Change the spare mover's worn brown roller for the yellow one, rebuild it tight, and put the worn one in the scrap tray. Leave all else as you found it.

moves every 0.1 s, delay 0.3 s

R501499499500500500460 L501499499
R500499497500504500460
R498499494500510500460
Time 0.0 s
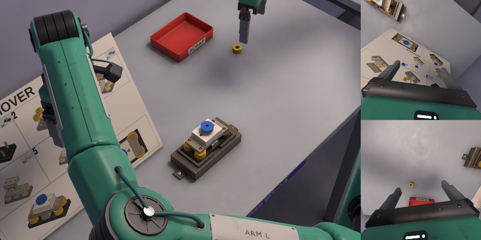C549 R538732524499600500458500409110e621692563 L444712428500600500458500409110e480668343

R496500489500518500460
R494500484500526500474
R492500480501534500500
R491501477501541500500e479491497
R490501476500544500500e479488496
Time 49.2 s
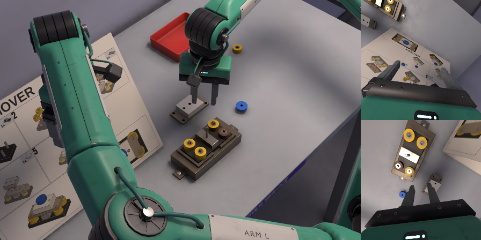C549 R508748476498600500400498504033e570687546 L444712428500600500458500409110e480668343

R514499479500468499500
R511509484500476500500
R507516489500484500500e493507497
R504515495500492500500
R502510498
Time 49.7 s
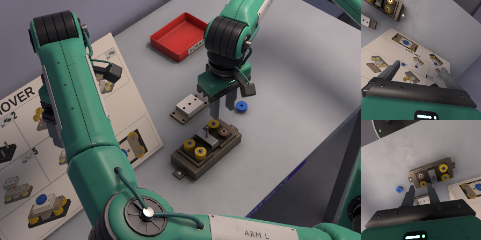C549 R517743463499600500422499437033e565686542 L444712428500600500458500409110e480668343

R502505500
R501501500
hold
hold
hold
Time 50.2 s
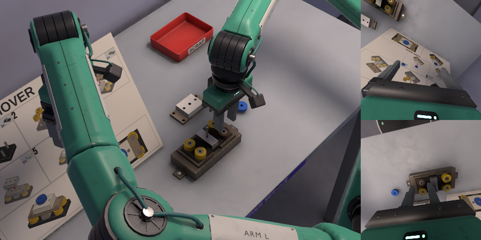C549 R519749461499600500429499429033e563689541 L444712428500600500458500409110e480668343

R501505500
R501511500
R501516500
R501518499
R501515499
R501510500
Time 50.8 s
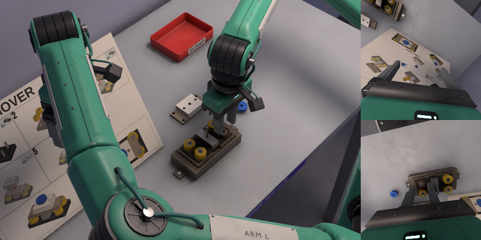C549 R518753461499600500429499429033e563690541 L444712428500600500458500409110e480668343

R501504500
hold
hold
R501499499499500500466
hold
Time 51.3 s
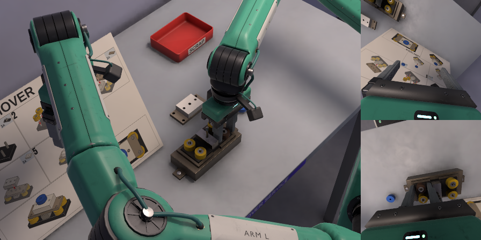C549 R518759461499600500429499429033e562694542 L444712428500600500458500409110e480668343

hold
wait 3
R501495500
R501490500
R501485500
R501482500
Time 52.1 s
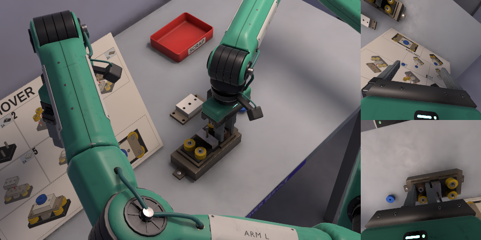C549 R518759461499600500429499429025e562695542 L444712428500600500458500409110e480668343

R501479500
R501479500
R501483500
R501489500
hold
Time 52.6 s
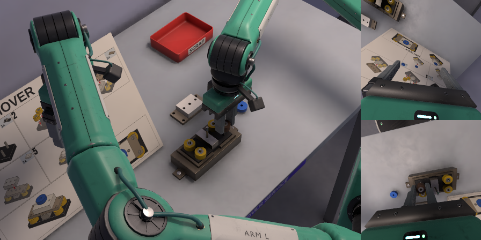C549 R518751461499600500429499429025e563691542 L444712428500600500458500409110e480668343

R500498500
hold
hold
hold
R501498504501500500500e502497501
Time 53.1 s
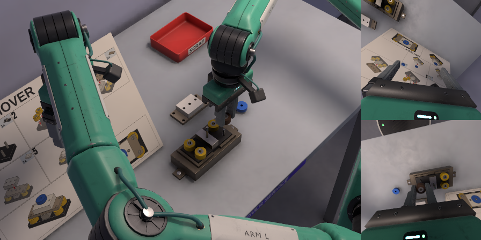C549 R518746461499600500429499429025e564688542 L444712428500600500458500409110e480668343

R501497510e507498505
R500501521e514504511
R499507532e521508516
R499513541
R499517546
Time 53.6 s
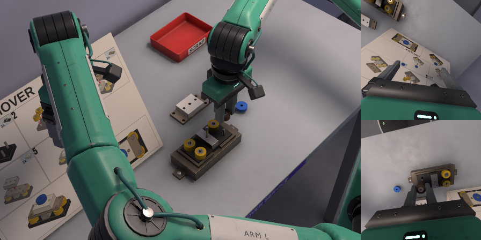C549 R518745464499600500429499429025e565687543 L444712428500600500458500409110e480668343

R498518548
R498519548
R498519547
R498519546e525510511
R499518541
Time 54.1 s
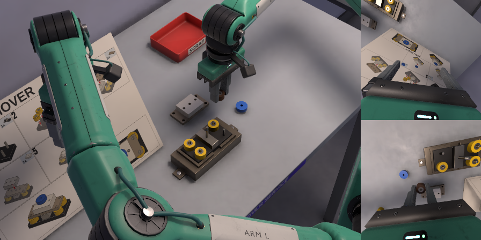C549 R517754488499600500429499429025e580694553 L444712428500600500458500409110e480668343

R499516534
R499515523
R500514515
R500511507
R500507501
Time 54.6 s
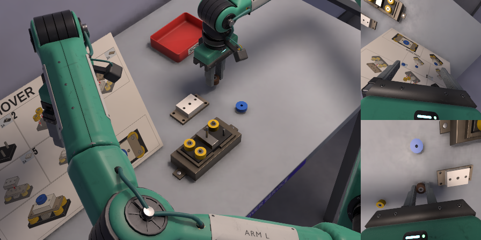C549 R515764511499600500429499429025e593701559 L444712428500600500458500409110e480669343

R501503499
R501500499500500500517
R501499499
hold
hold
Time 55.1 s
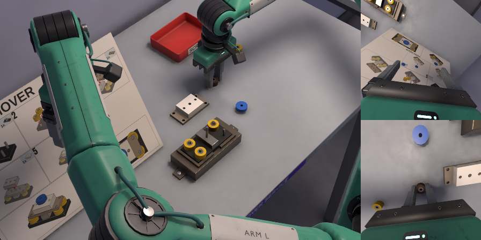C549 R515769513499600500429500429028e595703560 L444712428500600500458500409110e480668343

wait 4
R500499498
hold
hold
hold
R501494500
R501489500
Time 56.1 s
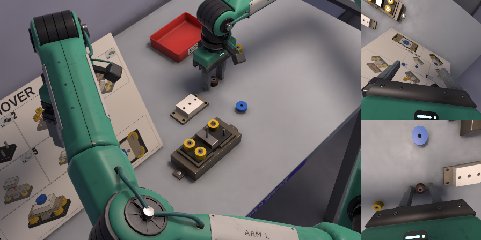C549 R515769513499600500429500429042e594703560 L444712428500600500458500409110e480668343

R502487502
R505487507
R512487517
R518488527
R522489535e532498506
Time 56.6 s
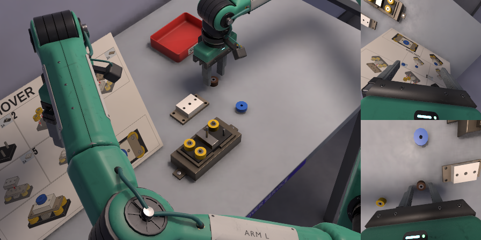C549 R515765514499600500429500429042e595702560 L444712428500600500458500409110e480668343

R524490539e535496505
R523492537
R521495533
R517497527
R514500521
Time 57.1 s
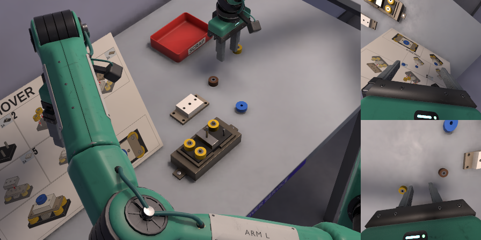C549 R526759532499600500429499429042e611700563 L444712428500600500458500409110e480668343

R509502513
R504503506
R502502502
hold
hold
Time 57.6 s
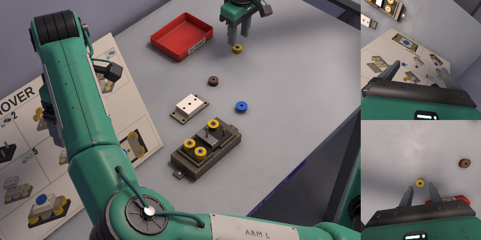C549 R533760544499600500429499429042e624702564 L444712428500600500458500409110e480669343

hold
hold
R500504499
R499509499
R499515499
R500518499
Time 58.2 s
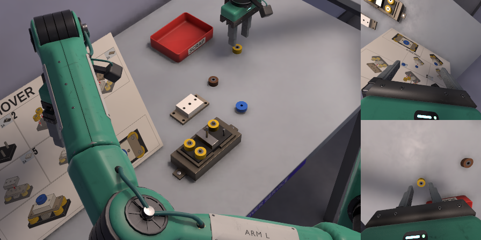C549 R533760544499600500429499429042e624703564 L444712428500600500458500409110e480669343

R501515499
R500509499
R500503499
hold
R501499499500499500460
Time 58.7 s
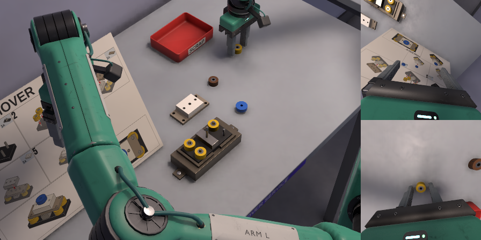C549 R533769544499600500429500429042e623705564 L444712428500600500458500409110e480669343

R501499499500499500460
R501499499500500500467
hold
hold
hold
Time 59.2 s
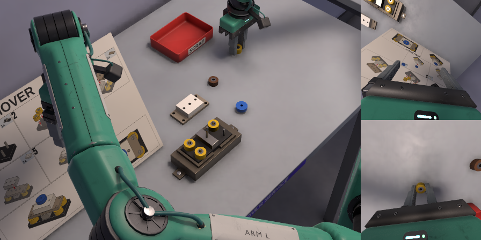C549 R533769544499600500430500429024e623705564 L444712428500600500458500409110e480669343

R500494499
R500489497
R499486489
R497486479
R494486467e482490499
R492486456e477489499
R492486450
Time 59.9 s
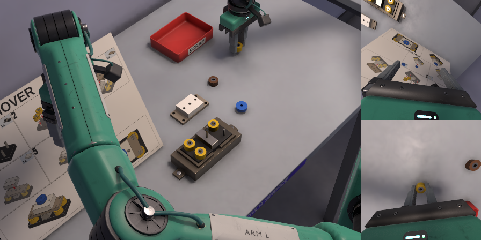C549 R533766543499600500430499429024e623705564 L444712428500600500458500409110e480669343

R492488449500500500500
R491488448
R491488448
R492488448e460489490
R492488448
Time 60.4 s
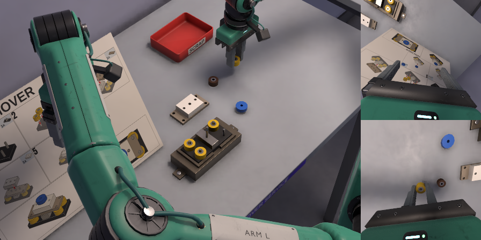C549 R528759520499600501430500429024e610700563 L444712428500600500458500409110e480669343

R492488449
R491489449
R491489449e456489479
R492490450e458488477
R493492455
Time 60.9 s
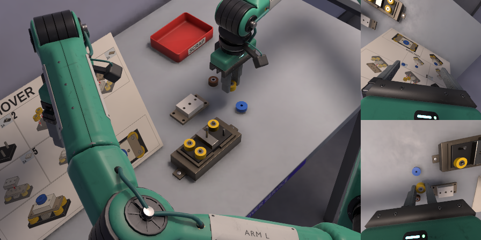C549 R524753491499600501430500429024e588695557 L444712428500600500458500409110e480668343

R494495462
R496498472
R498502480
R499505490
R500506497
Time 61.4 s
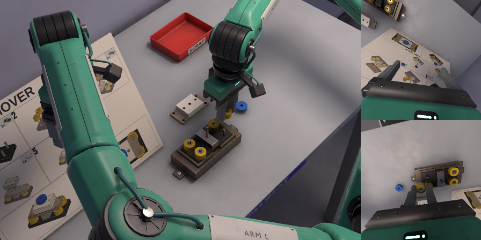C549 R519749468499600501430500429024e567689544 L444712428500600500458500409110e480668343

R501504500
hold
hold
hold
hold
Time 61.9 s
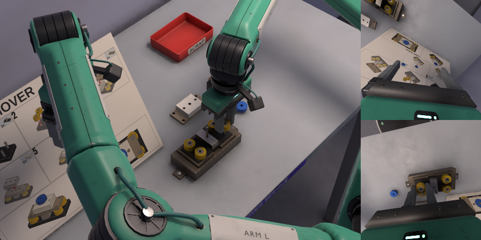C549 R518751460499600500430500429024e562691541 L444712428500600500458500409110e480668343

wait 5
R501502500
R502505501
R502506501
R501507500
R501509499
R501511499
